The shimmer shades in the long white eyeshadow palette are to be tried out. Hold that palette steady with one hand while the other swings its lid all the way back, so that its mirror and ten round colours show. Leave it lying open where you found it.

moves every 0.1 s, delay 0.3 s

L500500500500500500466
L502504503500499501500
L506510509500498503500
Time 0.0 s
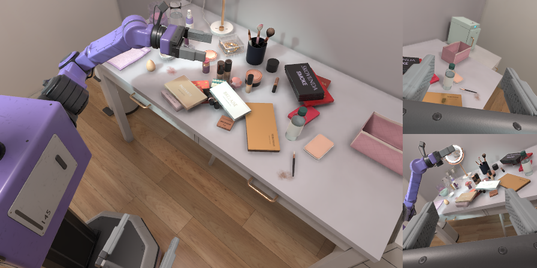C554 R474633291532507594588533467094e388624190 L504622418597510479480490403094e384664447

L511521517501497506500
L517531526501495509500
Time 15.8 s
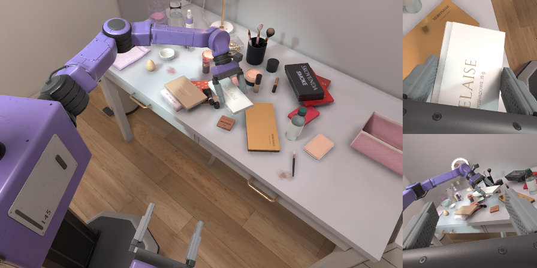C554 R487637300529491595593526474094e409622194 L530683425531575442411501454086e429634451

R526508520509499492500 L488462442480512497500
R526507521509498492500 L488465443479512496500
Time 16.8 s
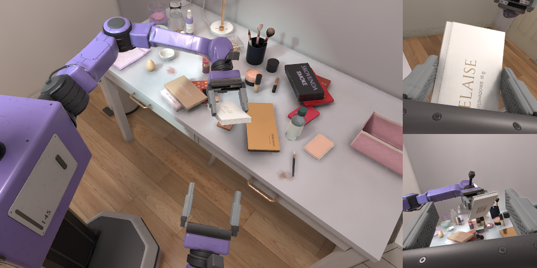C554 R507641317518463591598510485094e439636212 L520653379512530405401492485086e432633450

R502488517505499496500 L488472453481511497500
R501490514504499496500 L489475457482510497500e521527488
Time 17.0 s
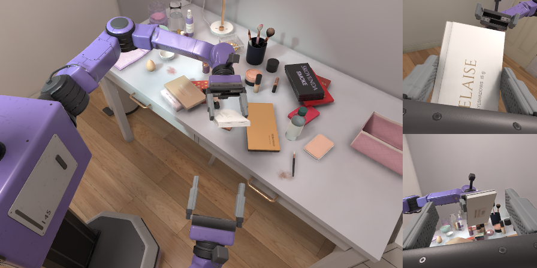C554 R509640321516458590599506486094e442639216 L518648371506519402400494493086e435632449

R501493512503499497500 L491478465484508497500e517530489
R500494509502500498500 L493483474488506498500e514528490
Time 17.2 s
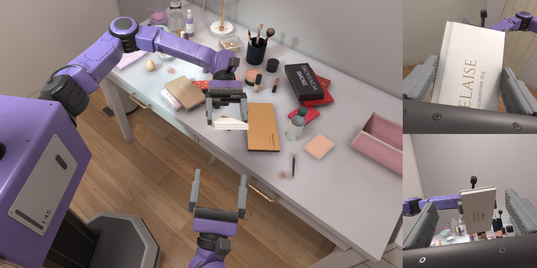C554 R510638325513454588599504487094e445640220 L516643362500507400400495500086e438632447

R500496506501500499500 L496488485492503499500
hold
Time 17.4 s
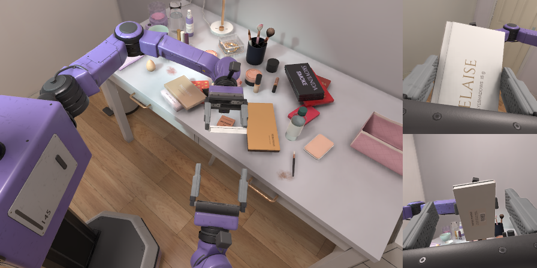C554 R510636328512452587599502488094e446641222 L514638355494497400400497507086e442635445

hold
hold
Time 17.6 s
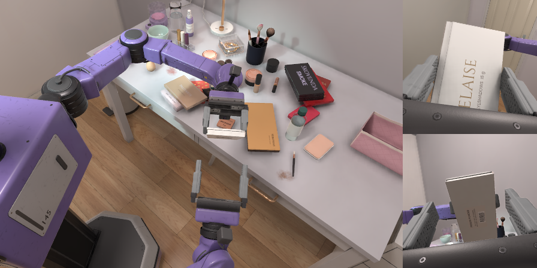C554 R510635329510451586599500488094e447642224 L513636350489489401401499511086e444640443

hold
R500495507
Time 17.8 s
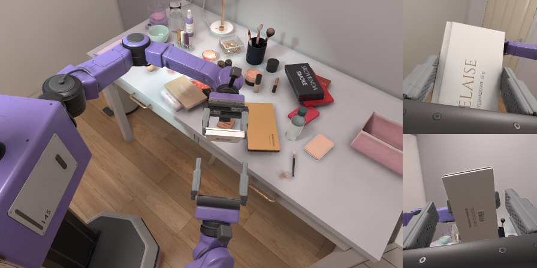C554 R510635330510450586599500488094e448641224 L512634348488486402401500512086e445642443

R501491515
R502486523
R503485527499499500500
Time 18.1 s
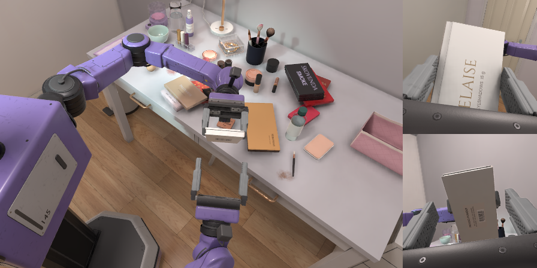C554 R510635330510450586599500488094e448641224 L512634348488486402401500512086e445642443

R503486524
R502489519
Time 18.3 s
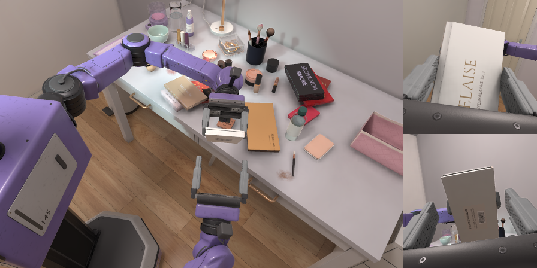C554 R511634332510450586599500488094e448641225 L512634348488486402401500512086e445642443

R502492514
R501493512
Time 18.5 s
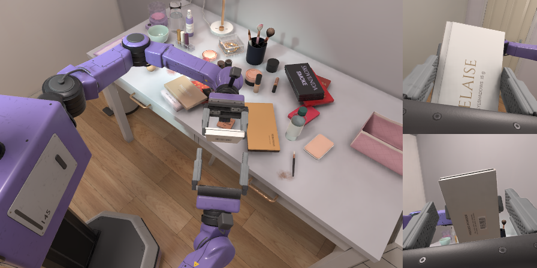C554 R511631336510450586599500489094e450640228 L512634348488486402401500512086e445642443

R501495508
R500497504
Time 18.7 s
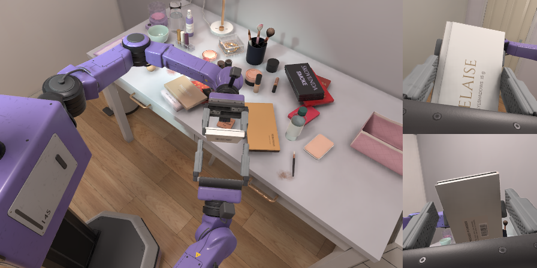C554 R512629340509451587599500489094e451639231 L512634348488486402401500512086e445642443

hold
hold
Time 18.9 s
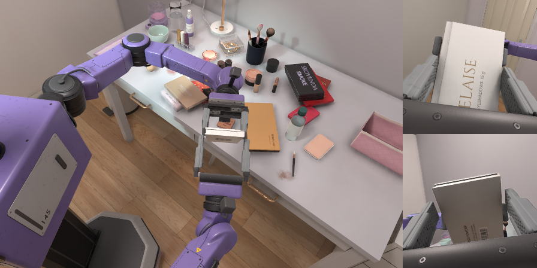C554 R512628342509451587599500489094e452639232 L512634348488486402401500512086e445642443

R500500500500500501492
R500500500
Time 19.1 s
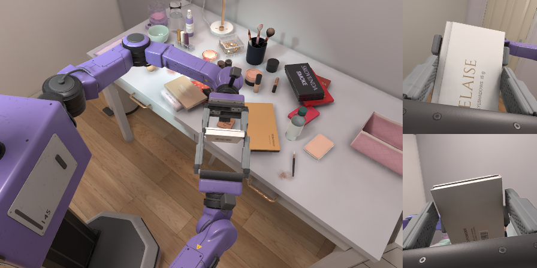C554 R512628343509451587599500489094e452639233 L512634348488486402401500512086e445642443

R500500500500500500492
R499500500500500500500
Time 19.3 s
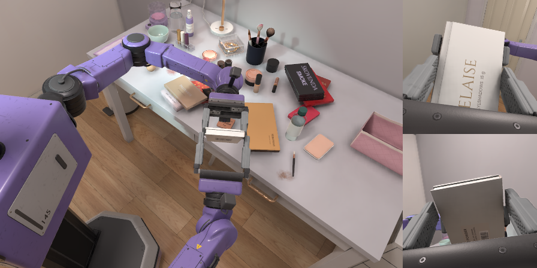C554 R512628343510451587599500489094e452639233 L512634348488486402401500512086e445642443

R499500500500500500492
hold
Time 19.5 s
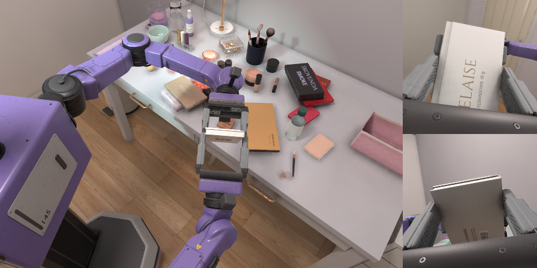C554 R512628343510451587599501489086e452639233 L512634348488486402401500512086e445642443

hold
hold
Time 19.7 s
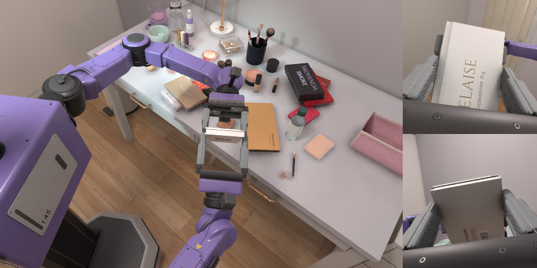C554 R512628343510451587599500489085e452639233 L512634348488486402401500512086e445642443

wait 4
L500499500500502501500
L500499501500504502500
L500498502500508505500
L500497504501512507500
L501496505501516509500
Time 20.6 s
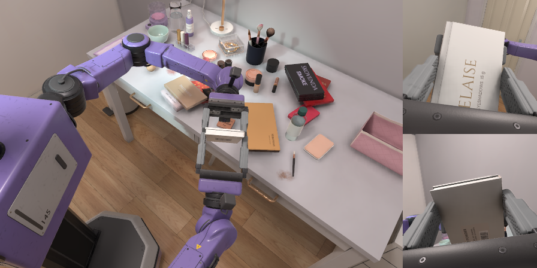C554 R512628343510451587599501489085e452639233 L512634348488486402401500512086e445642443

L502496506501518510500
L502496505500519510500
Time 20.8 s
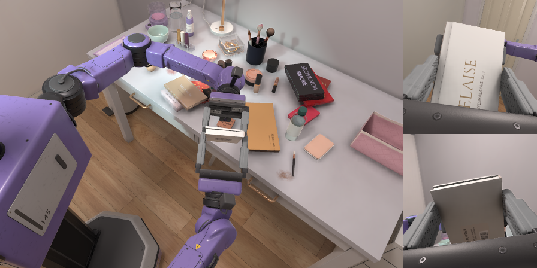C554 R512628343511451587599501488085e452639233 L512634348485486402401498515087e447642442

L502496505500518510500
R500499499 L502496504500514508500
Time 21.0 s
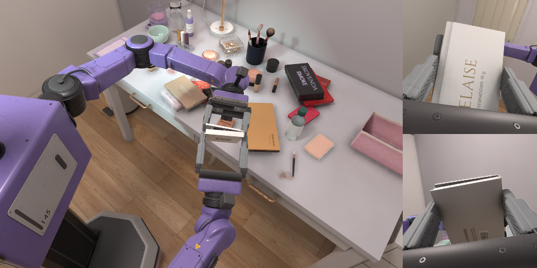C554 R512628343511451586599501488085e452639233 L513633349478486403403493523087e449642440

L501497503500511506500
hold
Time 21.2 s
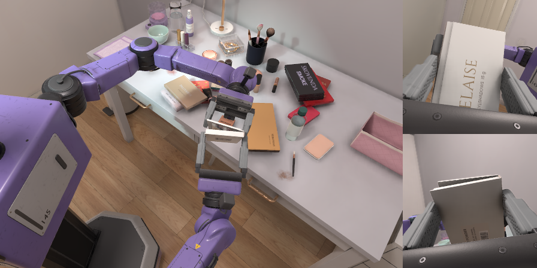C554 R512628343511451587599501488085e452639233 L513633350469485406406487533088e453642436

hold
hold
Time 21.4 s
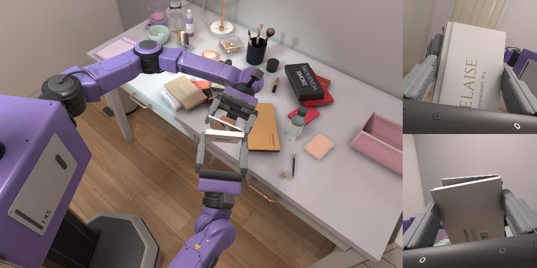C554 R512628343511451587599501488085e452639233 L514632351462483409410482541089e457642433

hold
L498500500500501500510
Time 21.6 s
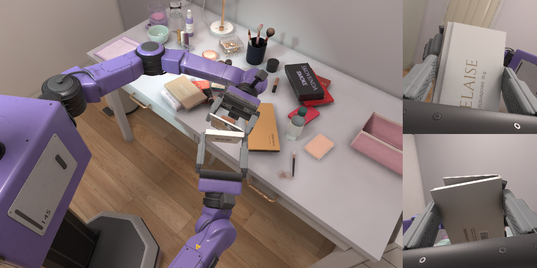C554 R512628343511451587599501488085e452639233 L514632351458482411413480545090e459642431

hold
L499500500500500499500
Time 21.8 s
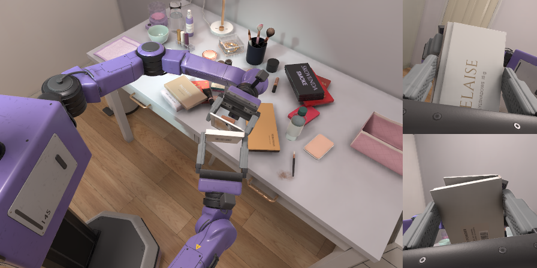C554 R512628343510452587599501489085e452639233 L514632352458482411413480545090e459642431

L501499501499495497500
L503498502499490494500
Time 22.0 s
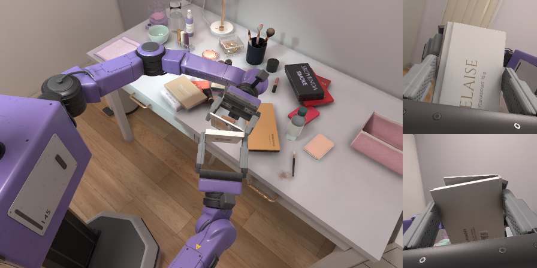C554 R512628343510451587599501489085e452639233 L514632352458482411413480545094e459642431

L504498505499484492500
L504497506499481490500
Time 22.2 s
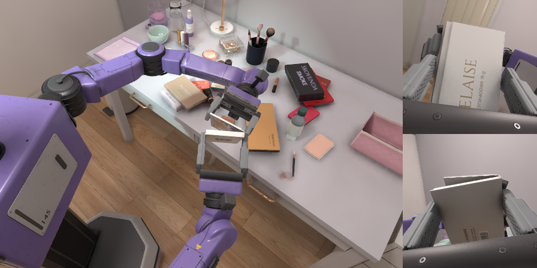C554 R512628343510451587599501489085e452639233 L514632352458482411413480545094e459642431

L504496507499479490500
L504495508499479489500
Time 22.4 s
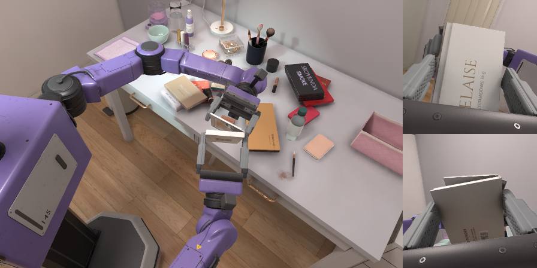C554 R512628343510451587599501489085e452639233 L514632352461483410411482542094e457642432

L505494510499479489500
L506493512499480488500
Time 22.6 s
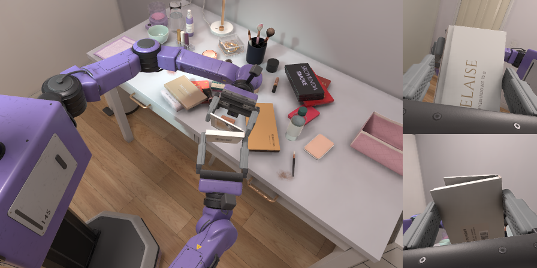C554 R512628343510451587599501489085e452639233 L515631353470484406406488533094e454642436

L511491516499480489500e476504515
L516489519499481489500e481507511
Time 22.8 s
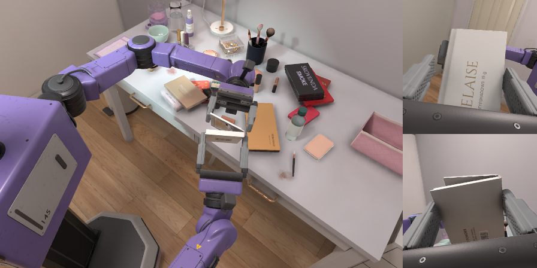C554 R512628343510451587599501489085e452639233 L516631354480485403402493521094e449641440

L524487521499485492500
L531487520499490495500
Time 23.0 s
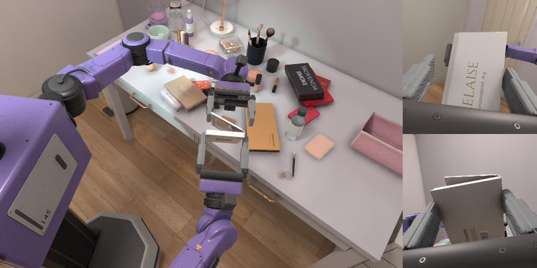C554 R512628343510451587599501489085e452639233 L517630356491485402400500509094e445641443

L537489515
L540492511500498500500
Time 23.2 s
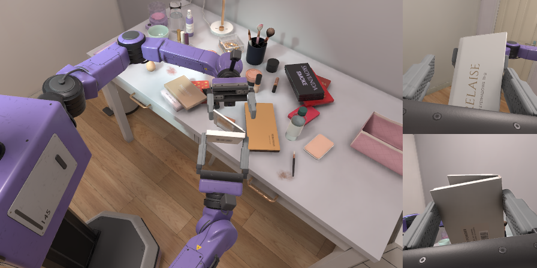C554 R512628342511452587599501488085e452639233 L518628359501485401400506498094e441642445

L542497505500498503500
L543501499501496506500
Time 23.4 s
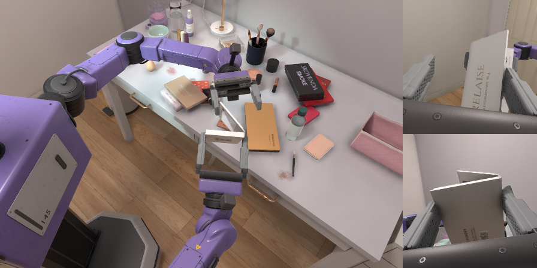C554 R512628343510451587599501489085e452639233 L523626362507484401401510491094e441642445

L541506492501494510500e525507478
L539510487501492512500
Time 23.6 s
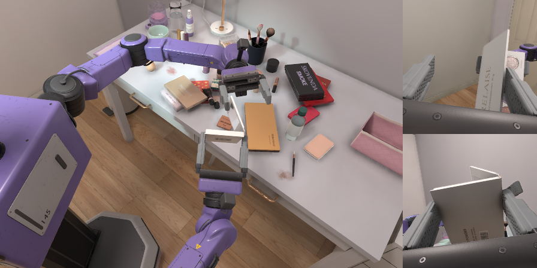C554 R512628343510451587599501489085e452639233 L530624364508484402401511490094e445643443

L533514482501492513500
L527516480501492513500e511510487
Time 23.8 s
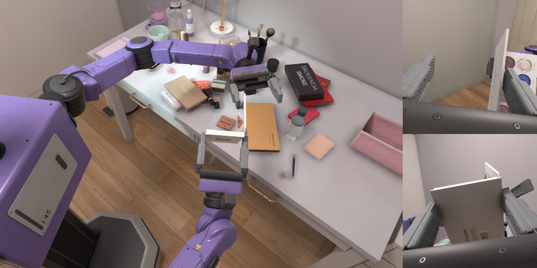C554 R512628343510451587599501489085e452639233 L537624365510485402401508489094e450643439

L520517479502493512500
L515517479502493511500
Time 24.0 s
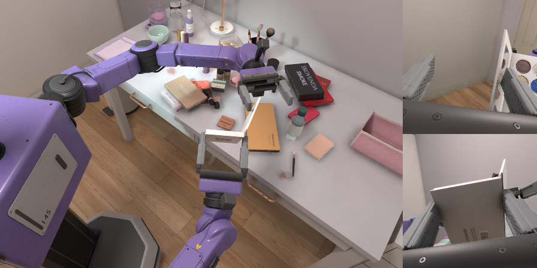C554 R512628343510451587599501489085e452639233 L543625363514486402401502485094e454644435

L510515480501494509500
L506513482501495508500
